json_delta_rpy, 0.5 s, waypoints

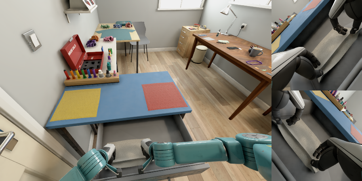R 336 -93 765, -17 0 -99, 97 17 -17, 12, tips 16 34 123, 21 60 124, 4 63 125. L 336 79 766, -18 0 -98, -97 18 17, 16, tips 15 -32 124, 21 -63 125, 4 -64 125. Base. Head -8 42. Camera 143 -12 1392, 73 -10 -67, -14 -99 0

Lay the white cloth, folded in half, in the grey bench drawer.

{"right": {"position": {"x": -0.1, "y": -0.1, "z": -5.4}, "rotation": {"roll": 0.1, "pitch": 0.0, "yaw": 0.0}, "grip": 0.19, "thumb": {"thumb_x": -0.6, "thumb_y": -4.5, "thumb_z": 1.1}, "index": {"index_x": 0.0, "index_y": 3.3, "index_z": 0.9}, "middle": {"middle_x": 0.0, "middle_y": 1.0, "middle_z": 1.0}}, "left": {"position": {"x": 0.0, "y": 0.0, "z": -5.0}, "rotation": {"roll": 0.0, "pitch": -0.1, "yaw": 0.0}, "grip": 0.19, "thumb": {"thumb_x": 0.0, "thumb_y": 2.0, "thumb_z": 0.0}, "index": {"index_x": 0.0, "index_y": -1.0, "index_z": 0.0}, "middle": {"middle_x": 0.0, "middle_y": 1.0, "middle_z": 0.0}}, "base": {"forward": -0.2, "left": 0.0, "turn_left": 0.0}, "head": {"pan": -0.1, "tilt": 0.0}}
